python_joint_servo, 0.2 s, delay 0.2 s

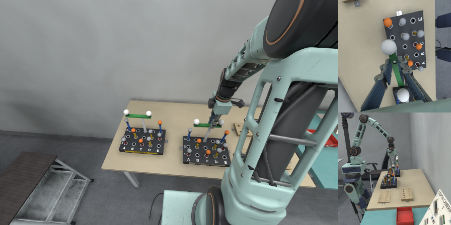R joints 6 19 -4 119 3 42 -104, 434 -58 209, 0 1 -100, -100 -5 0, 17. Torso joints 422. Base. Camera -1 141 757, 67 5 -74, 7 -100 0
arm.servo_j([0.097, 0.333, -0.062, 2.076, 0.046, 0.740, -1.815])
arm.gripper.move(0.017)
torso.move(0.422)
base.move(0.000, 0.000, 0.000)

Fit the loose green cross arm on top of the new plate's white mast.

arm.servo_j([0.116, 0.344, -0.067, 2.074, 0.082, 0.736, -1.797])
arm.gripper.move(0.000)
